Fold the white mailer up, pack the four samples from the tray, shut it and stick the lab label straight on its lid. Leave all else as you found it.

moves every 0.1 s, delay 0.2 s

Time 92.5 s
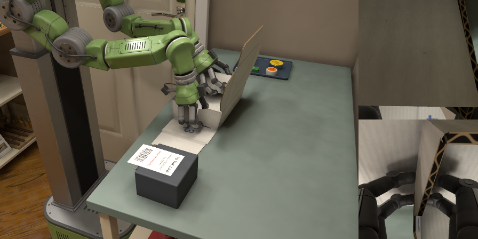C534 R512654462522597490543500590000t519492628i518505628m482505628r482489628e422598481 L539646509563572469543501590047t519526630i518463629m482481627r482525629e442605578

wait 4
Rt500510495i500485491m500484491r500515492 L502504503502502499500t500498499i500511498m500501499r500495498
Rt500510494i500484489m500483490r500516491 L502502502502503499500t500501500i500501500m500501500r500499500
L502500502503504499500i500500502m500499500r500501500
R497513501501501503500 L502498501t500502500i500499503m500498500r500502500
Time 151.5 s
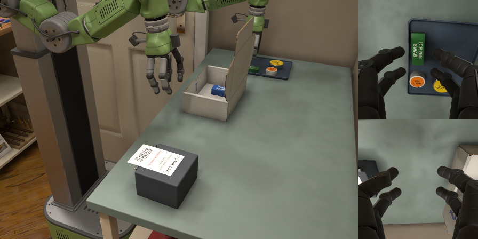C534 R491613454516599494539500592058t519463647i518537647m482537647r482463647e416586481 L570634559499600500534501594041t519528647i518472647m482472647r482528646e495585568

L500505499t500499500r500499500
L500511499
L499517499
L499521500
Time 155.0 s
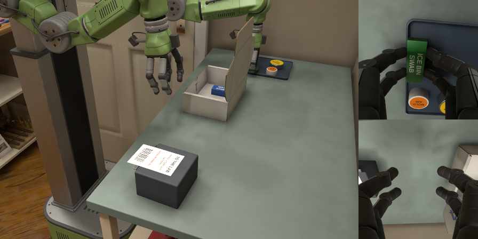C534 R491613453516599494539499592058t519463647i518537647m482537647r482463647e416586480 L570649558499600500534500594023t519516646i518478646m482475646r482514646e494591568

Rt500505500i500495500m500495500r500505500 L473452483500501500500
Rt500505500i500495500m500495500r500505500 L459462472500502501500
Rt500506500i500494500m500495500r500505500 L449476464500502501500
Rt500506500i500494500m500495500r500506500 L444485460500502501500
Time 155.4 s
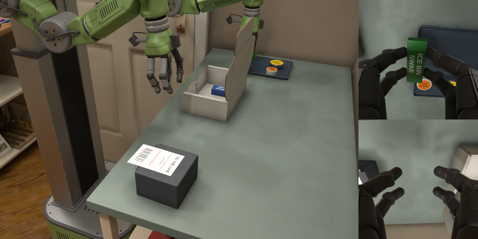C534 R491613454516599494539500592045t519469647i518531647m482531647r482469647e416586481 L564631554501600500535500594023t519516646i518478646m482475646r482514646e490586567

Rt500506500i500494500m500495500r500505500 L444487459499502501500
Rt500506500i500494500m500495500r500505500 L447489456499502502500
Rt500506500i500494500m500495500r500506500 L452492452500502502500
Rt500506500i500494500m500495500r500506500 L464497444500502501500
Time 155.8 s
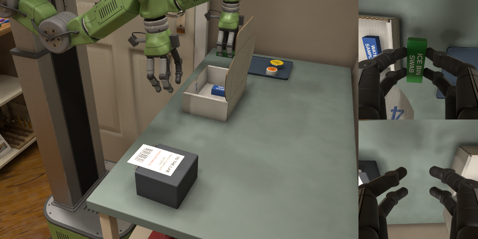C534 R490613453516599494539499592031t519477647i518524647m482526647r482475647e416586480 L541625539501600500537500593023t519516646i518478646m482475646r482514646e474585565

Rt500506500i500494500m500495500r500506500 L474501437499503501500
Rt500506500i500494500m500495500r500506500 L483504433499503501500
Rt500506500i500494500m500495500r500506500 L486507433
Rt500505500i500494500m500495500r500506500 L488516437499502501500
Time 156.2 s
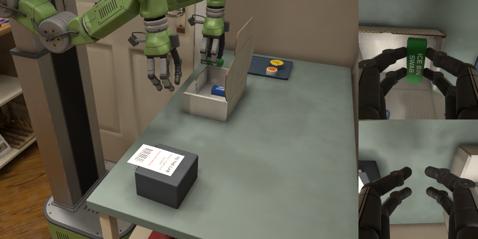C534 R491613454516599494539500592017t519484647i518517647m482520647r482481647e416586480 L527624516500600500540500591023t519516646i518478646m482475646r482514646e467582560

Rm500495500r500506500 L488527444499502500500
Rm500495500 L492545464
Rm500495500 L495556483
L498546497
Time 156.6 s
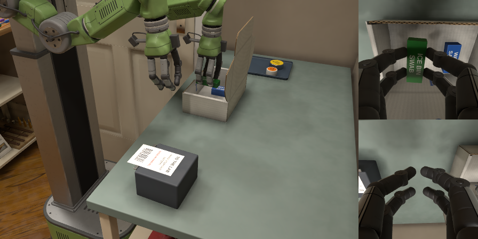C534 R491613453516599494539499592005t519490647i518511647m482514647r482488647e416586480 L522632492499600501543499590023t519516646i518478646m482475646r482514646e471582548

L499527500
L499513500
L499508500
hold
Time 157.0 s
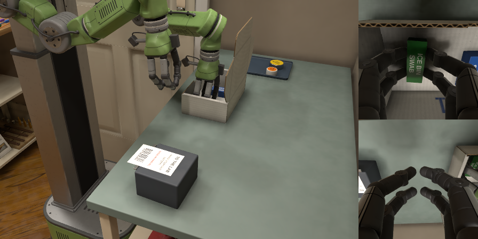C534 R491613453516599494539499592004t519490647i518510647m482510647r482490647e416586480 L522648490499600500543500590023t519516646i518478646m482476646r482514646e470589547

hold
L499500501
hold
R499499501
hold
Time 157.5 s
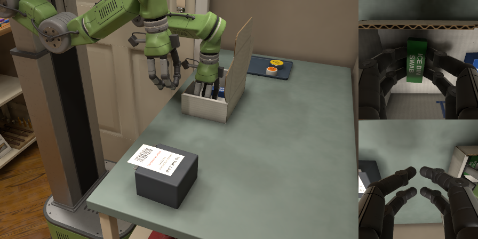C534 R491613453516599494539499592004t519490647i518510647m482510647r482490647e416586480 L522650490500600500543500590023t519516646i518478646m482476646r482514646e470590547

Lt500496499i500506499m500506499r500493498
Lt500501500i500501500m500501500r500499500
Li500499500m500499500r500501500
Lt500502500i500498500m500498500r500501500
Lt500502500i500498500m500498500r500502500
Lt500503500i500498500m500497500r500503500
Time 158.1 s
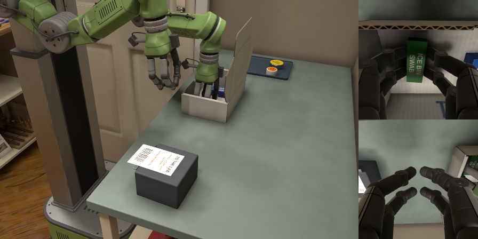C534 R491613453516599494539499592004t519490647i518510647m482510647r482490647e416586480 L522650490500600500543500590026t519518646i518476646m482474646r482516647e470590547

Lt500506500i500496500m500495500r500509500
Lt500506500i500497500m500494500r500509500
Li500499500m500494500
Lt500502501i500501500
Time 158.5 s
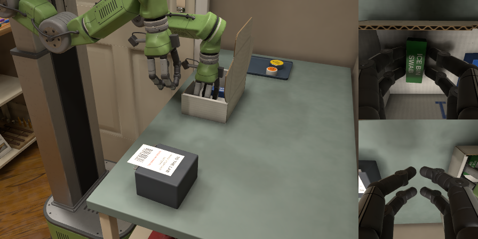C534 R491613453516599494539499592004t519490647i518510647m482510647r482490647e416586480 L522650490500600500543500590034t519523646i518473646m482470646r482521647e470590547

L499498500
L499497500m500500501
L499494501m500501500
L499489501m500502500
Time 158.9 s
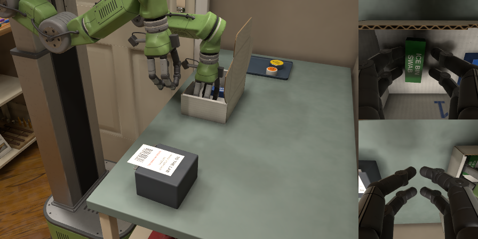C534 R491613453516599494539499592004t519490647i518510647m482510647r482490647e416586480 L522649490500600500543500590037t519526647i518473646m482466646r482526647e470590547

L501474503m500503500
L503451508500499500500m500504500
L503450509500498500500m500505500
L501470506m500505500
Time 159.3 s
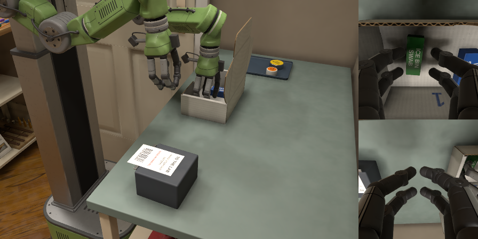C534 R491613453516599494539499592004t519490647i518510647m482510647r482490647e416586480 L522642490500600500543500590037t519526647i518473646m482468647r482526647e470588547

hold
hold
hold
hold
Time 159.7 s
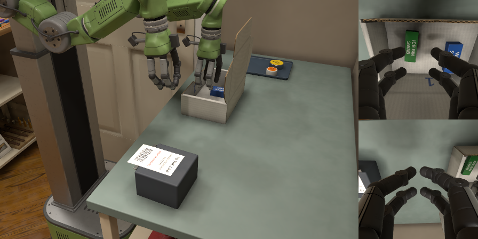C534 R490613453516599494539499592004t519490647i518510647m482510647r482490647e416586480 L523631492500600500541500591037t519526647i518473646m482473647r482526647e471582548

L510492525500494498500t500503500i500498500m500498500r500503500
L522486551500489497500t500508500i500493500m500492500r500508500
L528489566500485496500t500512500i500488500m500488500r500512500
L529497569501485496500r500510500
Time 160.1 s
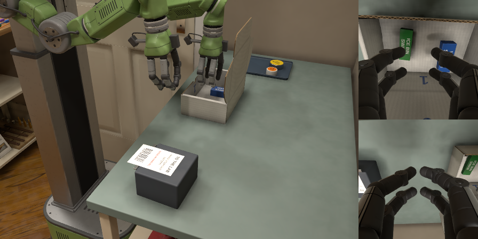C534 R491613453516599494539499592004t519490647i518510647m482510647r482490647e416586480 L526630498501600500536500593039t519527647i518472646m482473647r482527647e471582549

L529502569501484496500
L530503568501484496500e502510520
L530503567501484496500e505509518
L532502566502483496500e510507515
